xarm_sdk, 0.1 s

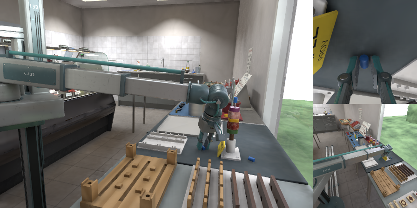R 663 573 839, -30 17 -94, -50 -86 0, 19. Base. Camera 1110 -117 1167, -71 67 -20, 68 73 3
arm.set_servo_cartesian([663.1, 572.6, 839.1, 179.9, 20.3, -30.3])
arm.set_gripper_position(164)
base.move(0.0, 0.0, 0.0)

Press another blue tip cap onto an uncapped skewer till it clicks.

arm.set_servo_cartesian([663.2, 572.6, 839.4, 179.9, 20.2, -30.4])
arm.set_gripper_position(2)
